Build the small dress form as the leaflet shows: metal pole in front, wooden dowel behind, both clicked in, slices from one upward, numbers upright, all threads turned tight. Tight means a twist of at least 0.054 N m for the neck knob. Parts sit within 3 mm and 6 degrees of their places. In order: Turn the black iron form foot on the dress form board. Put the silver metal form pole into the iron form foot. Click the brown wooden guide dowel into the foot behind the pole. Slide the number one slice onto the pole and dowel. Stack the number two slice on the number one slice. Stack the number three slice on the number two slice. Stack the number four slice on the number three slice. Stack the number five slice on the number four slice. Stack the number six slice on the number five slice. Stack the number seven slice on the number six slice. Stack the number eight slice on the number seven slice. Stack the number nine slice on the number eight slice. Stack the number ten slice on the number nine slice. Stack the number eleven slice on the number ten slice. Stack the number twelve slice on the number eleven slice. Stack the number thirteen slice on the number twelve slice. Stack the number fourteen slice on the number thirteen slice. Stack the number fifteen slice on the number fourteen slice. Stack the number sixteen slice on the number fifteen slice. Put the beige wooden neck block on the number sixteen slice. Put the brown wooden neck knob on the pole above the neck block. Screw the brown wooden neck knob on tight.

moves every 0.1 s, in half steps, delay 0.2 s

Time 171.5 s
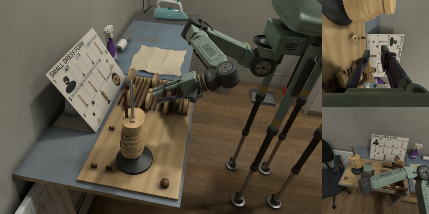C541 R507637431414552506449414509030e543613520

R494518597494502462500
R494520597495502460500e530514594
R492520596496500461500e537504589
R494516597495502463500
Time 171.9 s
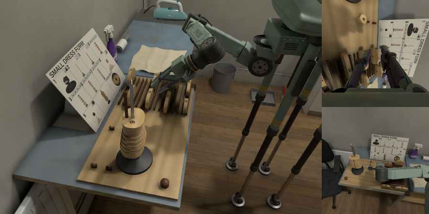C541 R506641453433574503427433513030e549615542

R494518597495502463500e536514571
R493520595496502461500e540504564
R495516596496502461500e537504553
R496516598496502461500e540494547
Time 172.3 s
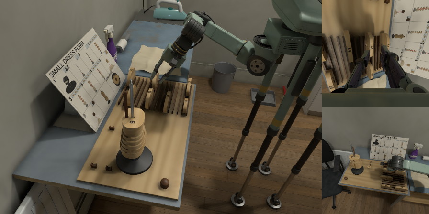C541 R504645474456590501411456515030e557617558

R495518596495502463500e531498535
R495520596497502464500e527498529
R496534582498502467500e522496522
R496546564498502474500
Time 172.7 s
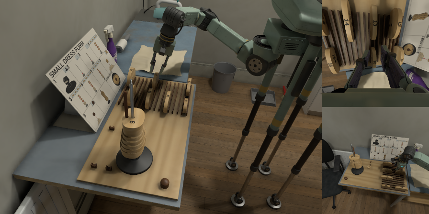C541 R504649496484599498403484517030e565617567

R497556537499502486500
R498560512
R500550500502500501500
R501536498
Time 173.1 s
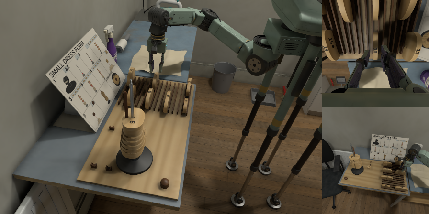C541 R503660507500600496402501519030e566622570

R500518500
hold
hold
hold
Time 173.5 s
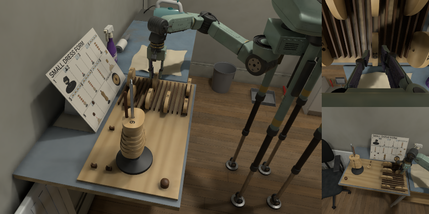C541 R503667507499600497402500519030e566624571

hold
R500500500500500500470
hold
hold
hold
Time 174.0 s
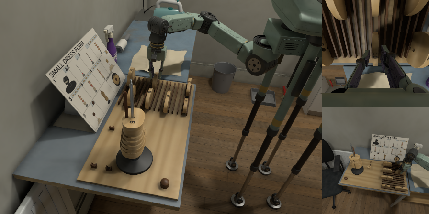C541 R503666507499600497402500519022e567624571

hold
hold
hold
hold
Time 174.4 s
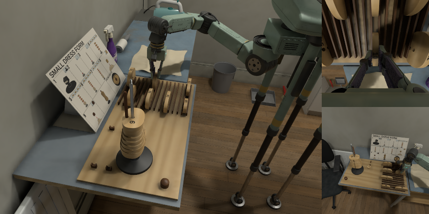C541 R503666507499600497402500519015e567624571

R500492500
R500476500
R500454500
R500428500
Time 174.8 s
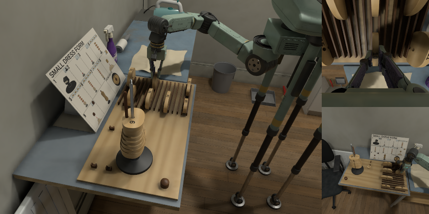C541 R503663507499600497402500519015e567623571

R500416488500500504500
R496414470502500513500
R496422450503498523500
R494438433504498530500
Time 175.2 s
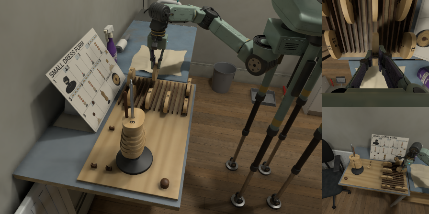C541 R503647504495600497402495519015e566613567

R493448425504498534500
R494448421503498536500
R495448422503498536500e484478466
R493448423503498536500e474490460
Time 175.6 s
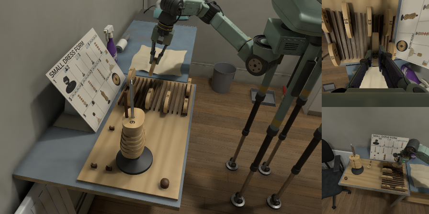C541 R501634488470596500406471517015e566604560

R493450423504500534500e478482453
R493448423504500534500e474486449
R495446422505498537500e474488444
R494446421505498537500e471492441
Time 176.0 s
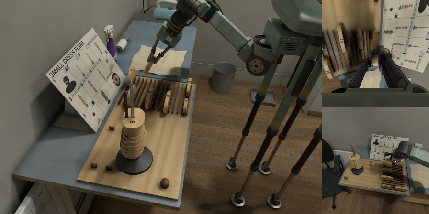C541 R500622471446584503417446515015e560601550

R493446423505498537500e478484437
R494448421505498537500e480484434
R495448422505500537500e481488428
R495448422506500535500e480494425
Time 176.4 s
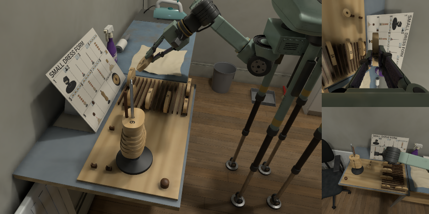C541 R498610453425566505435425511015e555597536

R495448419506500535500e480498420
R495450415505498537500e480506416
R495454415506500538500e491498417
R495458410507500536500e496498413
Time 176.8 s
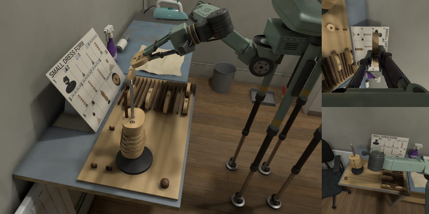C541 R497599435410544507457410508015e550597518

R498460405506500535500e498506409
R498468405506500535500e504504411
R497476402507498533500
R498486405507498529500
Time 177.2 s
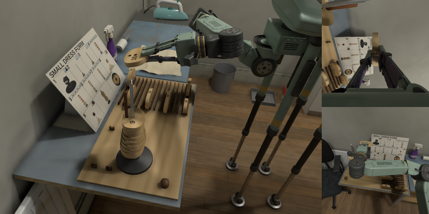C541 R496590415402519510482402504015e550597497

R498498417503498523500
R498510430501498514500
R496518450501498507500
R496520466
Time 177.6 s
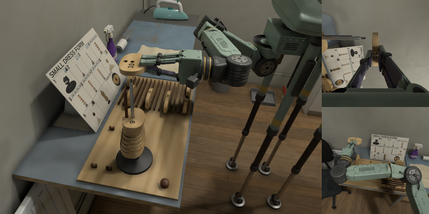C541 R496589396401501510499400501015e554598480

R497516480
R498508492
hold
hold
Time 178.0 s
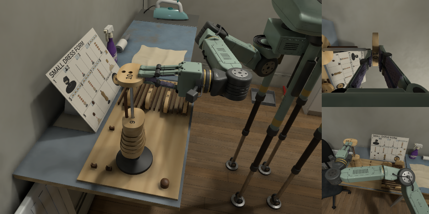C541 R495592391400500510500400500015e554600475

R502512501502500501500
R503524499
R500534500
R500538500
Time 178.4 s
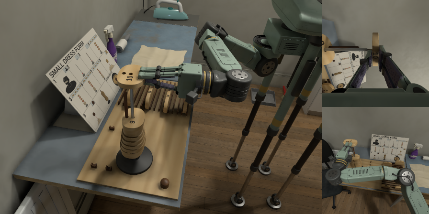C541 R496596391400500509500400500015e554601476

R500546500
R500556500
R500564500
R500570500
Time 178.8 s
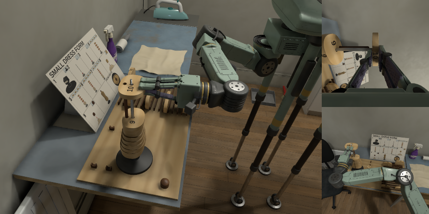C541 R496605391400500509500400500015e552605476

R500574500e494520494
R500570500e497514494
R500552500e497514494
R500534500501500498510
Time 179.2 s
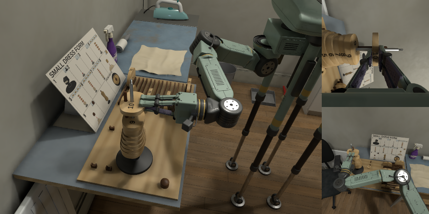C541 R496621391400499509501400500015e550610475

R500518500501500498505
hold
hold
hold
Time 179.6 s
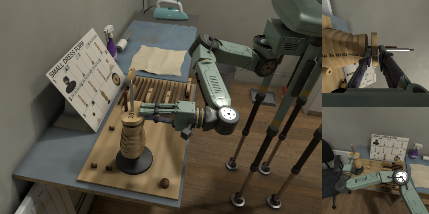C541 R496626391400500509500400499020e549612474

hold
R514500499
R530500499500500500510e508486493
R546500503499500497500e509482496
R550500517498500495500
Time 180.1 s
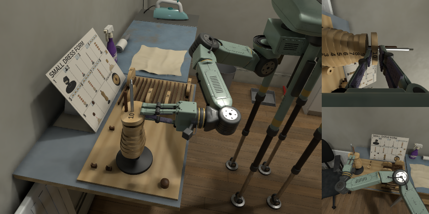C541 R499626391400500509500400499021e550611474

R535506549497500485500
R514510581496500475500
R499510596494502469500
R494514602493502467500
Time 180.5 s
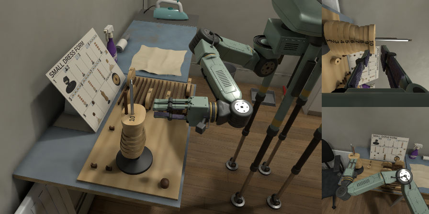C541 R507627401401511508489401501030e548607483

R487516602494500465500
R479518603494500465500
R473518602494502465500e490526609
R470520600494502462500
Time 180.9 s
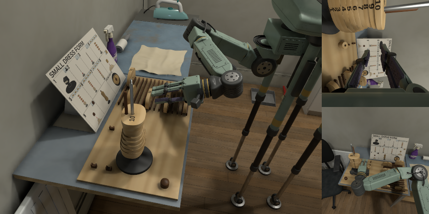C541 R504630423407536507465407505030e544608507

R469522597494502462500
R467520596494502465500
R466520593496502466500
R466520591494502465500e524508580
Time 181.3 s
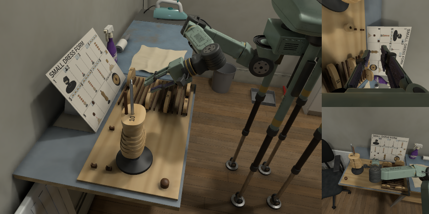C541 R498635445421560505440420510030e545615530

R464520594494502465500e528506577
R464518594494500465500
R463520591495500463500
R463520591495502463500
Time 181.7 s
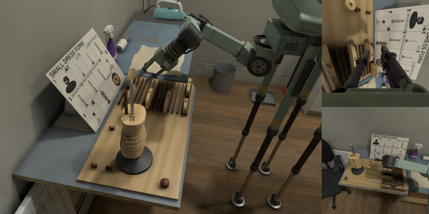C541 R490639465439579503421440513030e550618546

R465520592497502464500e520498534
R466520593496502466500e518492526
R466518593496502466500
R466520591497502464500e502496501
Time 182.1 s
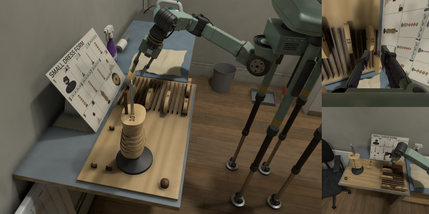C541 R482643486464593500408464516030e554620554

R465520592497502464500e499482490
R467520589496502466500e493486480
R473536574497502473500e488494480
R480554553499502481500e490510490
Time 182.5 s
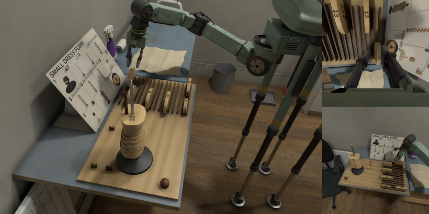C541 R474649507493600496402494518030e553618552

R488560530e494520503
R495556509501500498500
R500546500
R500534500
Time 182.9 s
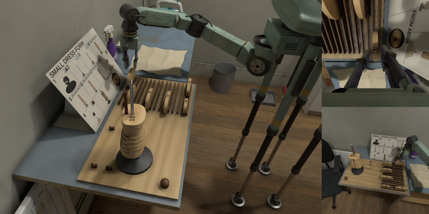C541 R472660513500600496402500518030e552622552

R500518500
R500504500
hold
hold
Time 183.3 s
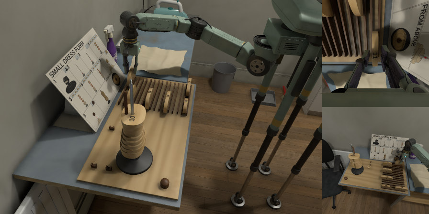C541 R472665513499600496402500518030e552624553

R500500500500500500470
hold
hold
hold
hold
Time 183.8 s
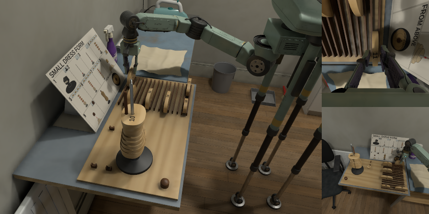C541 R472665513499600496402500518016e552624553

hold
hold
hold
R500498500
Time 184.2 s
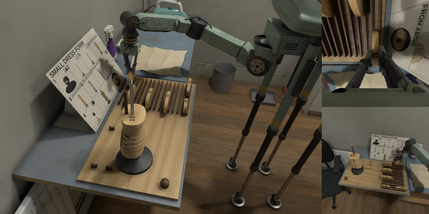C541 R472665513499600496402500518015e552624553

R500484500
R500464500
R500438500
R502418497502500501500
